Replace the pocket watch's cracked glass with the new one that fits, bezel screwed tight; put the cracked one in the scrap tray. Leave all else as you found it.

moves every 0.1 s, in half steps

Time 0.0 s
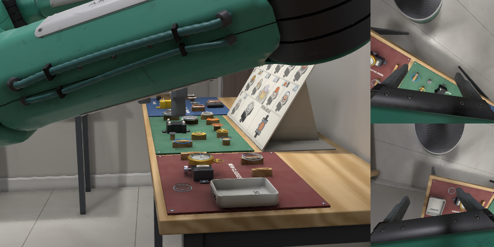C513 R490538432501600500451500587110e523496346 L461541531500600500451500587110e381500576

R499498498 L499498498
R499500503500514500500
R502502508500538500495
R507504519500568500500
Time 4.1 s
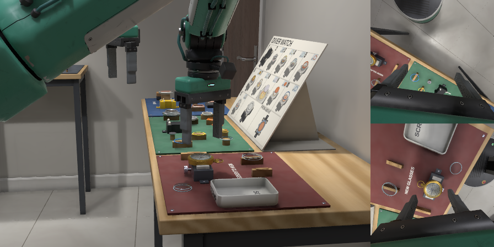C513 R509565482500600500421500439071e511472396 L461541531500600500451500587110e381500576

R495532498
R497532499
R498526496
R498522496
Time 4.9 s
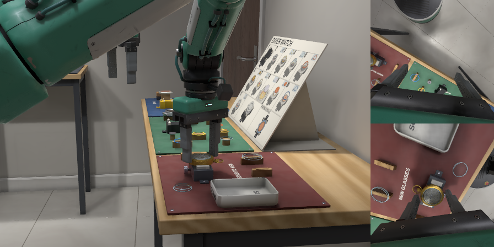C513 R508575482501600500421501438061e513476399 L461541531500600500451500587110e381500576

hold
R501498497500500500460
R501498497500500500460
R498498496500500500490
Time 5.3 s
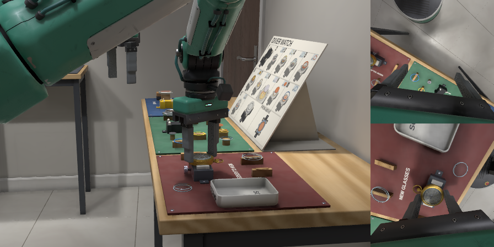C513 R508575482501600500421501438053e513476399 L461541531500600500451500587110e381500576

R498498496500500500490
R498498496500494500490
R498498496500470500500
R498498496500442500500
R498498496500414500500
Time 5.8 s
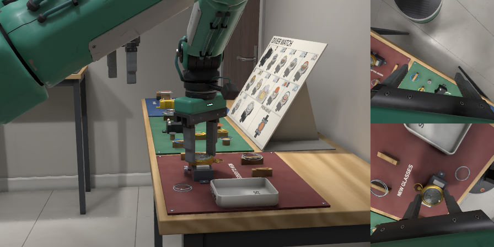C513 R508575482501600500435501424053e514477398 L461541531500600500451500587110e381500576

R498500496498394501500
R498498496498386501500e521536492
R498498496500384500500
R498500496500384500500
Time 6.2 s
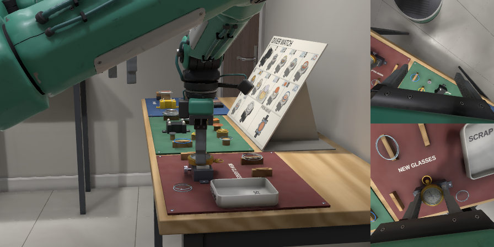C513 R508574482501600500498500400053e518484395 L461541531500600500451500587110e381500576

R498500496498384501500e516534497
R496500497498384501500
R496500497500386500500
R496498497500386500500e511528499
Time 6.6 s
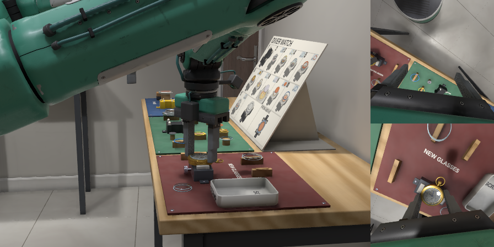C513 R508574482501600500573500431053e522491394 L461541531500600500451500587110e381500576

R496498497500384500500
R496500497500384500500
R496500497500384500500e508524498
R496498497500386500500
